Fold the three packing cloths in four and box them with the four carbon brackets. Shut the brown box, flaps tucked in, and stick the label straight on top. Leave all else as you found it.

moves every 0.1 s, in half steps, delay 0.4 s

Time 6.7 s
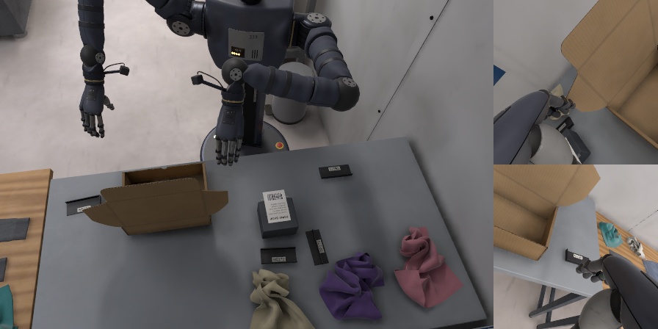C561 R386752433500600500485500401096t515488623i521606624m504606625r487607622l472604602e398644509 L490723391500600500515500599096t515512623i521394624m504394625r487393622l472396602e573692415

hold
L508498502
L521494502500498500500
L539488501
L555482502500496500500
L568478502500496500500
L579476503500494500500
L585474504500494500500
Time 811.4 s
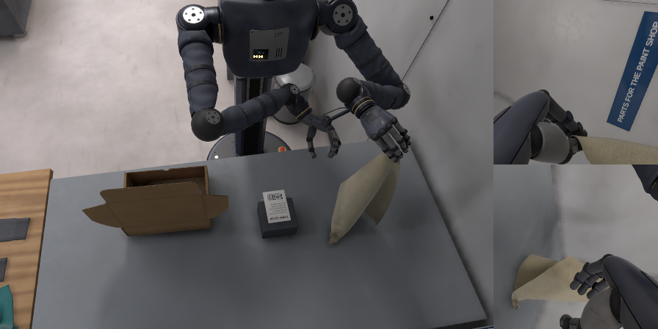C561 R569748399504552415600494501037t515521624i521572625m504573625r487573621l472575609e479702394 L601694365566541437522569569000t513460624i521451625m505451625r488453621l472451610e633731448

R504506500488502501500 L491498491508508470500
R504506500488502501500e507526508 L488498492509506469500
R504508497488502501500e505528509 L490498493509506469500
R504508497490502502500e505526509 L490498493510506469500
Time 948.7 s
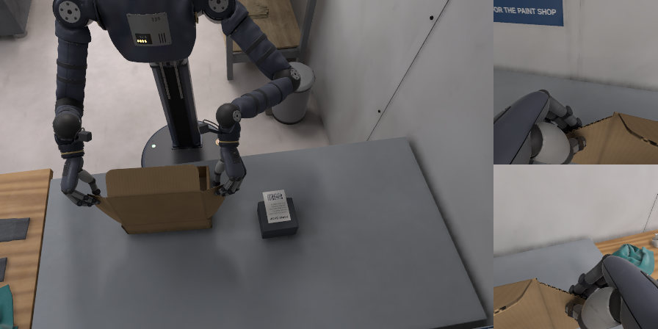C561 R397739353551579468452495412000t515539623i521550625m504552625r488554622l473549609e351752446 L485739362455580459437505577000t515459623i521448624m504446625r488444621l472449609e540728460

R511502505 L489500504
R510502503500502500500 L490500502
R510502503 L493500501502500501500
hold
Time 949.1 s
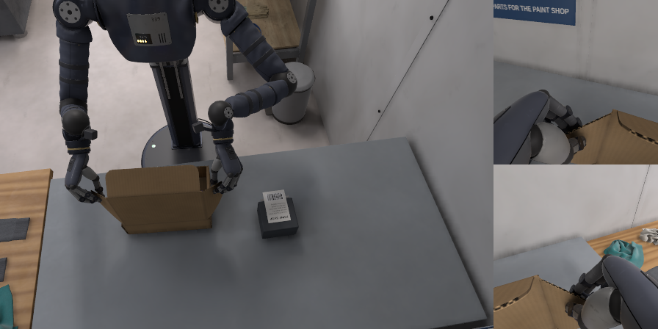C561 R398739355549579463444496417000t515539623i520551625m505552625r488552621l473549609e354754447 L483739363459579454429505570000t516459623i521447625m504446625r488446621l472449609e538731458

Rt505528486i499479489m499491496
hold
hold
R508502502500500500500 L493500501500500500500
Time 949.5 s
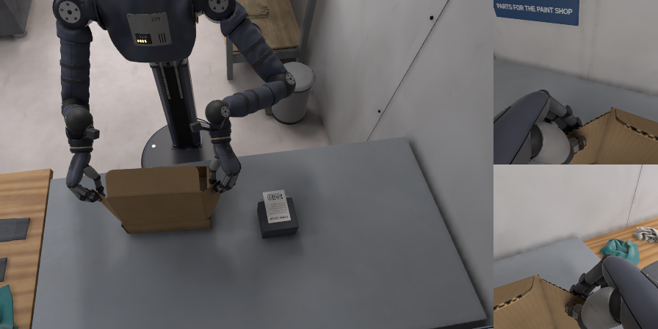C561 R399739356547579461441496420000t515539623i520551625m505551625r488552621l473549609e355754447 L482739364460579453427504568000t516459623i521447625m504447625r488447620l472449609e537731458

R512502503501504498500 L490500502499496502500
R513502504501506498500 L488500503499492502500
R514502507501508498500 L487500505501490503500
R516502508501512498500e509500495 L484500506502488501500t503473486i498518492r500503499
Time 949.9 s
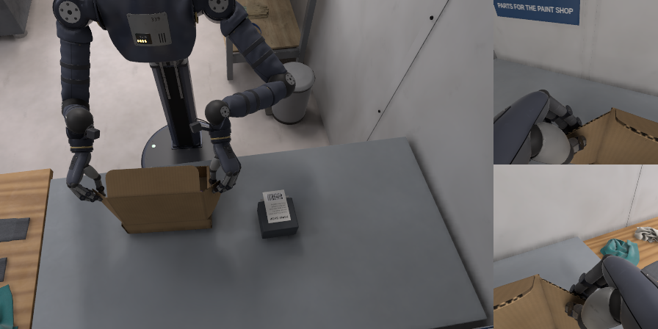C561 R399739356547579461441496420000t515539623i520551625m503551625r488552621l473549609e355754447 L482739364461579453427504568000t516459623i521447625m504447625r488447620l472449609e537731458

R518502509500514500500e504496491 L482500505500488500500e482504482
R519502507500514500500e505494489 L482500505500488500500
R520502505501512498500e509494491 L480500504501488503500
R518504504501512498500i499477488m502493496r500499500e510494489 L479500503501486503500
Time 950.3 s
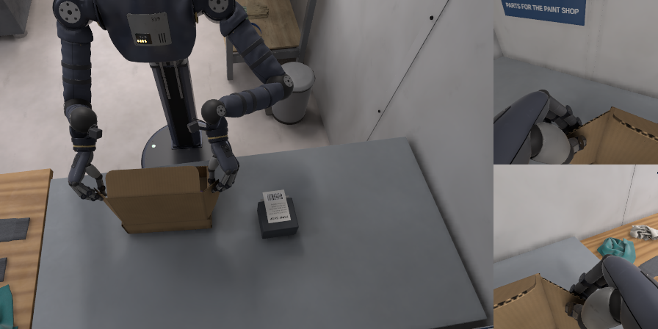C561 R400739357546578458437496423000t515539623i520551625m503551625r488551621l473549609e358755447 L482739364463578450423504564000t516459623i521446625m504447625r488448620l472449609e535732457

R517504506503512499500e510494489 L477500502499488502500t500472486i494519490
R517504506503512499500e511492487 L477500502500488500500m500507496
R518504504501514498500t503528486m500495497r500499500e512492488 L477500502500488500500
R519504503501514498500 L478500500500488500500
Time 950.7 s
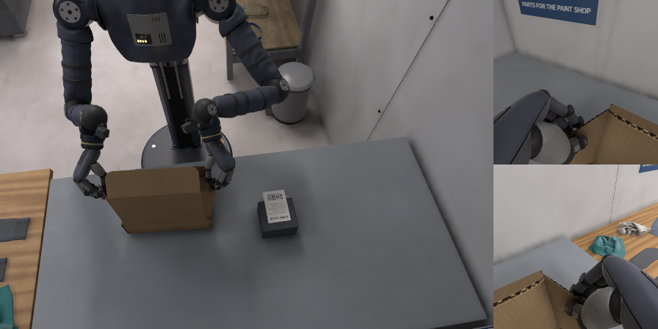C561 R401739358541578453429496430000t516539623i520552626m503550625r488550620l473549609e358754445 L480740365468579447417504556000t518459623i525446625m505448624r488449620l472449609e531733454

R521502503501512498500 L480500499501488503500
R521504503502512501500 L480502499501488503500
R520504501502512501500 L480502499500488500500i496519491m501505497r500499501
R520504501501512498500t501528487i499477489m500496498r500499500 L479502498500488500500
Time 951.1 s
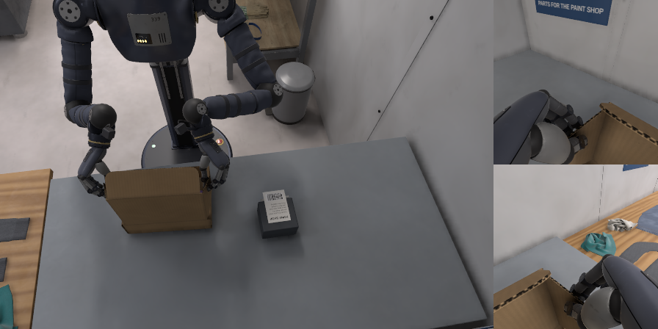C561 R403739359536578449421497439000t517539623i520552626m505549624r488549620l473549609e360753443 L477739366474578443411503545000t518459623i523445625m504449624r488450619l472449609e525735450

R520504501501512498500 L477500498502490501500i496518492
R520504501501510498500 L477500498502492501500t497472486i493519492m500504499r500501500
R518504500503508499500 L479500497500494500500
R514504498503504499500 L481500497500496500500i491520490m500502499
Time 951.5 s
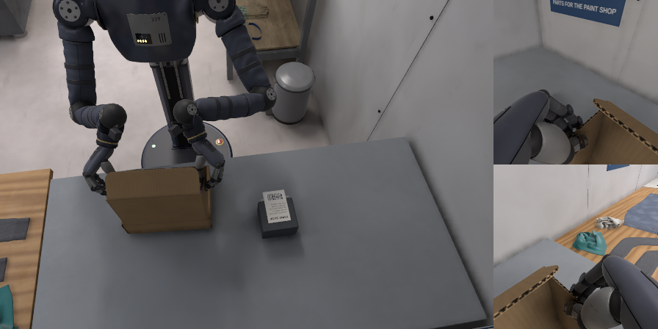C561 R406739359530578445414497449000t517539623i520552626m505549624r488548620l473549609e365752442 L475739366480578440406503534000t519459623i524445625m504449624r488450620l472449609e520736447

R514504498500500500500 L484500497
R512504499500498500500 L488500497500502500500
Lt498474486i499522489m500505497r500501500
Rt499527487r500499500
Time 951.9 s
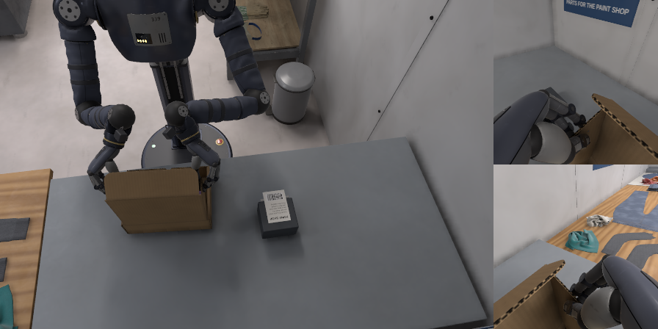C561 R408739360525578442409498458000t518539624i520554626m504549624r488547620l473549609e370752441 L474740366486578439403502525000t522459624i528445626m505450623r488450620l472449609e514737444

hold
L493504501
R508504502498496499500 L494504504499504502500
R509506504496496498500t499527487i498475488m500497499r500499500 L492506507496504500500
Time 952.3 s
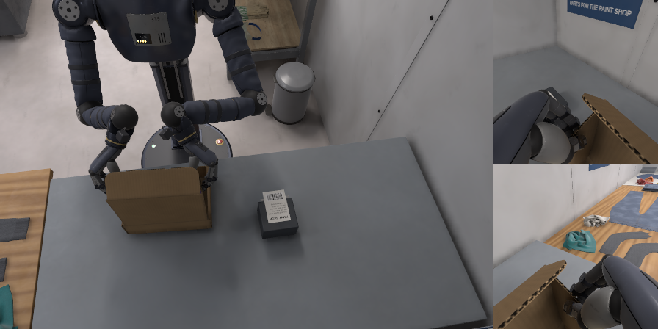C561 R408739360524578441409497460000t517539624i520553626m504549624r488547620l473549609e372751441 L472739365488578438403502522000t517458623i519444625m505448624r488451620l472449609e513737443

R509508509496496498500 L491506509494504499500
R508508511494496499500 L492508512494504499500t499474487m500506498r500501500
R508508511492496498500 L492508512493504501500
R508508511492496498500 L492510512493504501500
R508508511492496498500 L490510511494504499500
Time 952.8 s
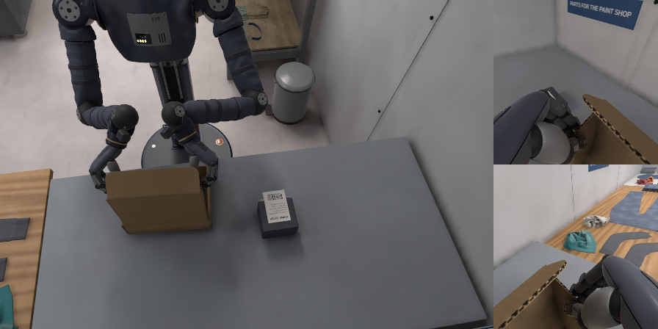C561 R408739360524577440409497460000t517539624i520553626m504549624r488547620l473549609e371752441 L473739366487577437403502522000t517458623i519444625m504448624r488451620l472449609e513737444

R508510511492496498500t497527487r500499499 L490510511494504499500
R508510511493494501500 L491510509493504501500e509504509
R508510511493494501500 L493510510493504501500t498474487r500501500
R506510510492496498500 L491510509492504498500
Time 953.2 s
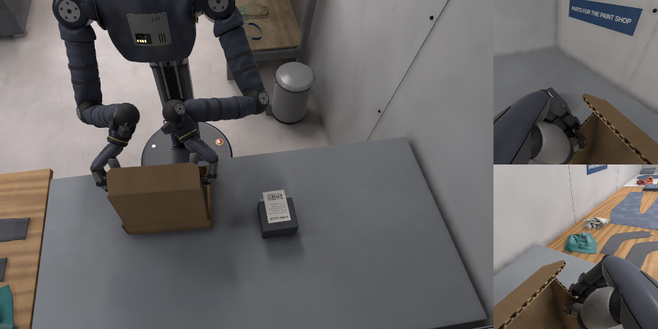C561 R408740362524573436408496460000t518539624i522553626m504549624r488546620l473549609e369754445 L472740368488572432403505522000t516458623i519444625m504448624r488452620l472449609e515739447

R508510511492496498500 L491512509492504498500
R508512511492496498500e484506514 L491512509493504501500
R508512511494496499500 L491512509493504501500
R508512511493496501500 L491512509494504499500
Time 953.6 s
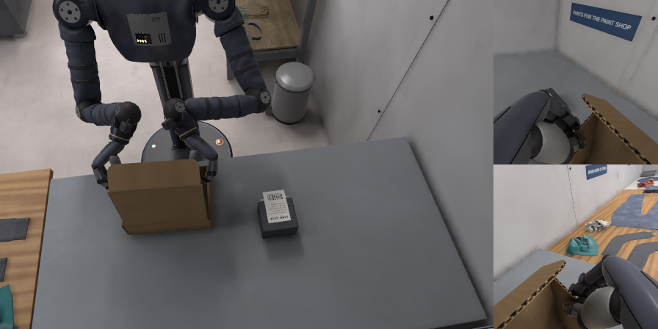C561 R408741365524569431409493460000t518539624i522553626m504549624r488545619l473549609e367757448 L472741371488568428403507522000t516458623i519444625m504448624r488452620l472449609e517740449

R508512511491496500500 L491512509494504499500
R507512508492496498500t496527487i497474487m500498499 L491512509494504499500t497474487i500523490m501505498r500501500
R507512508494496499500 L492514507492504498500
R509512509493496501500 L492514507491504500500
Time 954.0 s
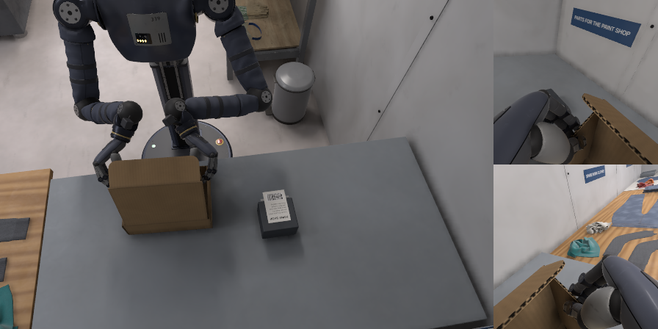C561 R407743367525564427408492461000t518539624i522553626m504549624r488545619l473549609e364758451 L472742373489563423403509521000t516459623i519444625m504448624r488453620l472449609e518742452

R508514511493496501500 L489514508493504501500t496474487i499520491m500504498
R506514510492494498500 L490514506494504499500
R505514507492494498500 L490514506494504499500i500523489r500499500
R507514508494496499500t496526487i498474486 L492514507494504499500i503524489m501506497e500514518
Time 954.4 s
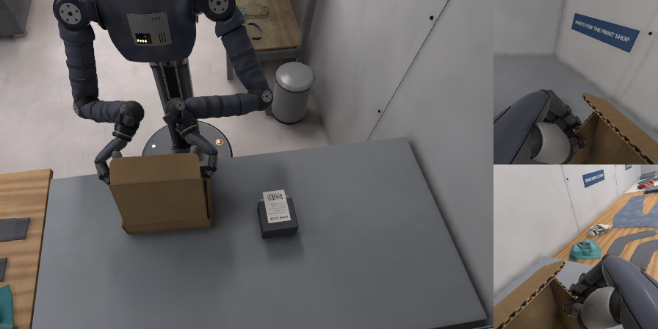C561 R407744369525559423408490462000t517539624i521553626m504549624r488545619l473549609e362760455 L472744375490559420403511520000t517459623i521444626m504448624r488454620l472449609e519744454

R510514507493496501500 L494516508494504499500e498518521
R510516507493496501500 L494514508492504498500i501521490r500501500e498516521
R507516508494496499500 L492514507492504498500t495475487m500505498e499514520
R507516508494496499500 L491514505492504498500e499514520
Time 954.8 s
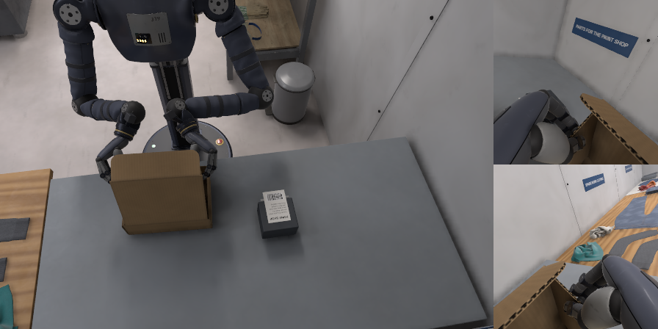C561 R407745371526553420408487462000t517539624i521553626m504549624r488545619l473549609e359761459 L471745377490553416403513520000t515458623i516444625m504447625r488454620l472449609e520745457

R508516506491496500500 L491514505492504498500i499524488e497514519
R510516507491496500500t495526487m501499500 L493514505492504498500e497514521
R508516506494496499500 L492514507494504499500i499522490r500499500e497514521
R508516506494496499500 L490514506494506499500t494475487i499521491m500504498e497512521
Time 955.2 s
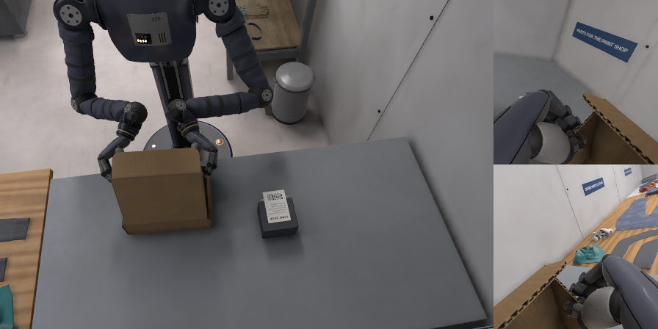C561 R407747373526548416408486463000t517539624i521553626m504549624r488545619l473549609e357763462 L471747379490548413403514519000t517458623i520444625m505448625r488454620l472449609e519749461

R508514506495496502500 L489512504494506499500e498510517
R507512504495496502500 L490510502495504497500i498523489r500501499
R509508500 Li502525488m500506497
hold
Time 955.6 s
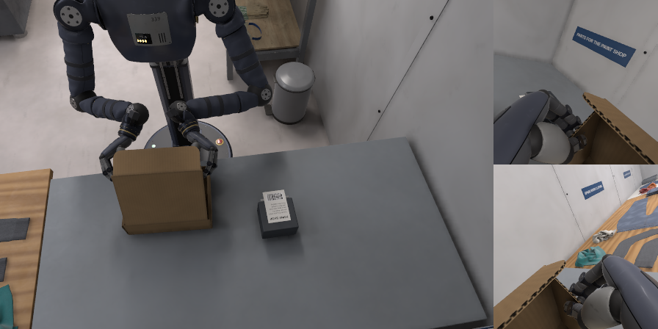C561 R407749375526543413408484464000t517539624i521553626m504550625r488545619l473549609e355763465 L471749381491543410403516518000t517458623i522444626m505448625r488454620l472449609e519752466

R510506498 L492504498500504500500i499521490m500505498
R507506499
hold
Rt494526488m500499500
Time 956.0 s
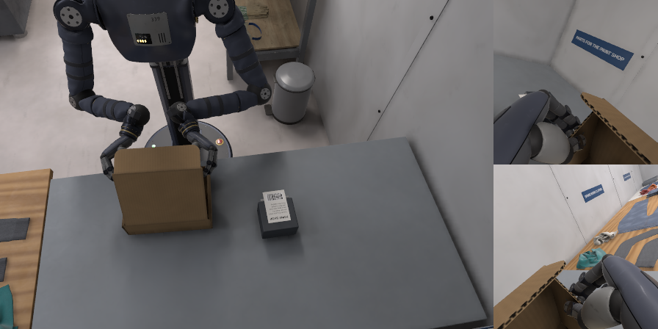C561 R407750376526539412408482465000t517539624i521553626m505550625r488545619l473549609e354764467 L471750382491539408403518517000t516458623i521443626m504448625r488454620l472449609e519753468

Li499523489
L492504498
R507510499500496500500 L492506498498504499500e496506509
R508512502496496500500 L490510502496504498500t494476488i499522490e493512519
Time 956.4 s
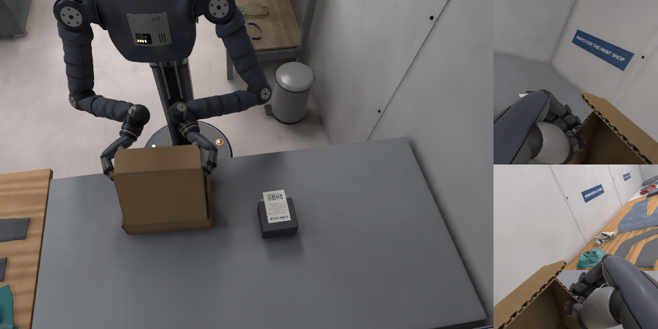C561 R407750376526539412408482465000t516539624i521553626m505550625r488545619l473549609e354764467 L471750382490538408403517517000t516458623i520443626m504448625r488454619l472449609e519753468

R508516506493496501500 L491512505495504497500e494514522
R508516506493496501500 L491514505494504499500e497512521
R506516505493496501500 L491514505492504498500
R507516504493496501500 L491514505492504498500
R507516504493496501500 L491514505493504496500
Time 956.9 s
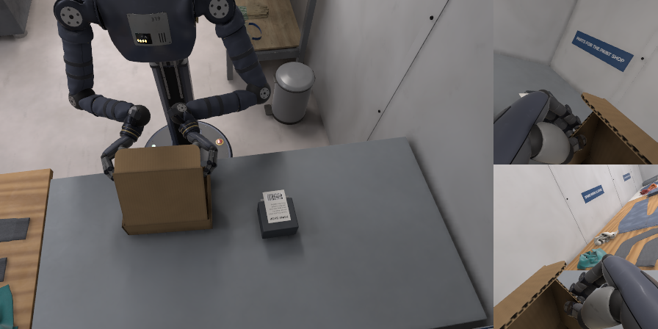C561 R407751377526537411408482465000t516539624i521553626m505550625r488545619l473549609e353764468 L471751383491537408403518517000t516458623i521443626m504448625r488454619l472449609e518754470

R507516504494496499500 L494514504492504498500
R507518504494496499500 L494514504492504498500
R509518504493496501500t493526487 L491516505495504497500t493476488i499523489
R509518504493496501500 L491516505495504497500
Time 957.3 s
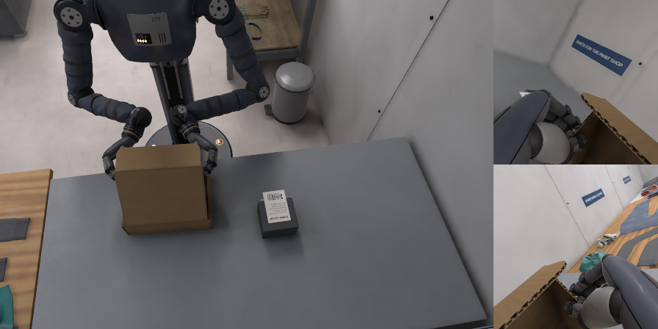C561 R407753379527531409408480467000t516539624i521553626m505550625r488545619l473549609e351764470 L471753385491531405403519516000t516458623i520443626m504448625r488454619l472449609e518756474

R507516504493496501500 L492514503492504498500
R507516504493496501500 L492514503492504498500
R507518504493496501500 L492514503492504498500
R507518504493496501500 L491514505493504496500
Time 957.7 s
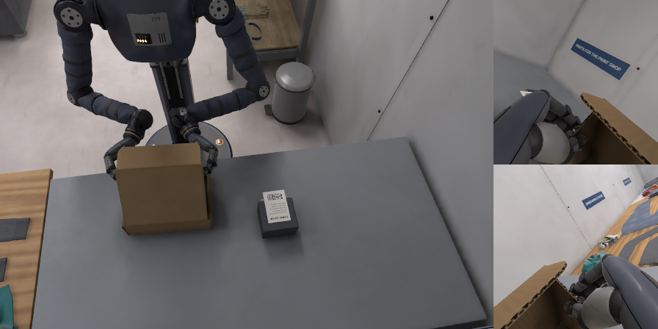C561 R407755380527525407408479468000t516539624i521553626m505550625r488545619l473549609e350764472 L471755386491525404403521515000t516458623i521443626m504448625r488454619l472449609e518757476

R507518504493496501500 L491514505493504496500
R507518504493496501500 L492514503492504498500
R507518504493496501500 L490514502492504498500
R507518504493498501500 L490514502493502496500
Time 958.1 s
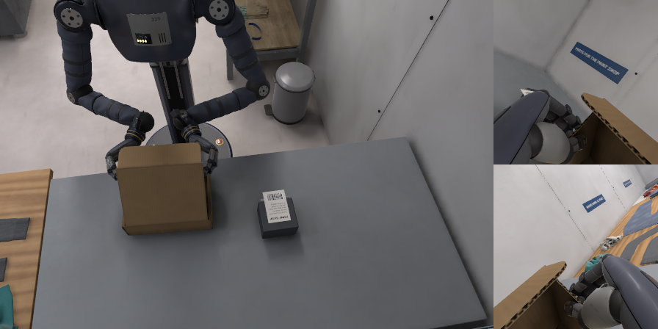C561 R406757381527519406408477469000t516539624i521553626m505550625r488545619l473549609e349765474 L471757387491519402403522513000t516458624i521443626m504448625r488454619l472449609e518758478

R507518504493498501500 L490514502493502496500
R507518504493496501500 L492514503493504496500
R505516503493496501500 L490514502493504496500
R505516503492496503500 L490514502492504498500t492476488m501504498
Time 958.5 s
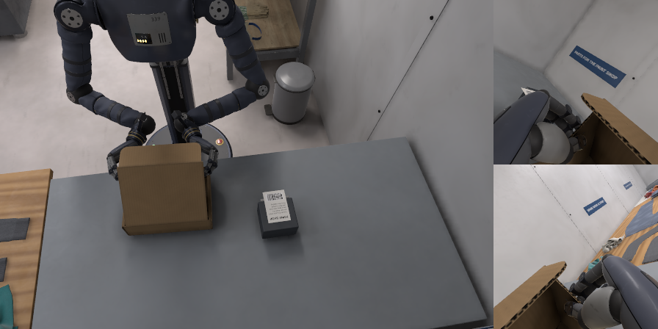C561 R406759382527512405408476470000t516539624i521553626m505550625r488545619l473549609e349765475 L471760388491513401404524512000t516458624i521443626m504448625r488454619l472449609e518758479

R505516503493496501500 L490514502492504498500
R506514501495496502500 L490512502495504497500e489508513
R506512501 L491508500497504496500e483514525
R507508499499498502500t493525488 Le486512520
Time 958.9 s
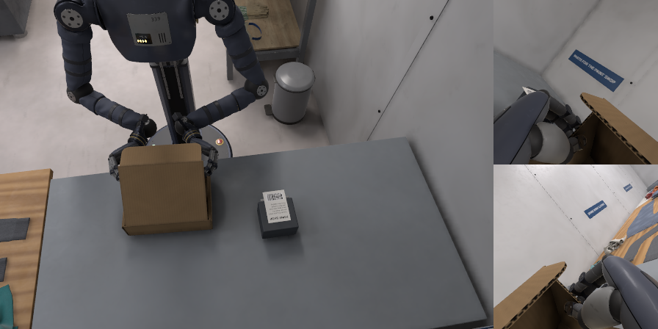C561 R406761383527507404407475472000t516539624i521553626m505550625r488545619l473549609e349765476 L470762389491508401404525510000t516458624i521443626m504448625r488454619l472449609e517759480

hold
hold
Lt494478489i499521490m500504498
R505504498 Lt495489495i499511496m500502499
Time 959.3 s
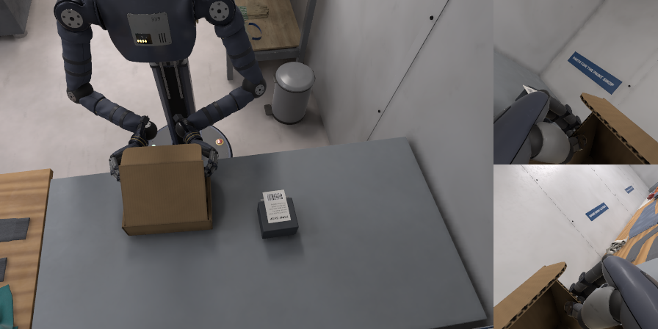C561 R406763384528503404408474473000t516539624i521553626m505550625r488545619l473549609e349765476 L470764390491503400404526509000t516458624i521443626m505447625r488454619l472449609e515761483

R501504498 L495502497t500501500i501500500m501500500
L498502499t501502500i503498500m500499500r500498500l500498500
R502504496i497473485 L501502498t500503500i501497500m500497500r500496500l500496500
R499504497 L501500498t500503500i501497500m500496500r500495500l500495500e499502506
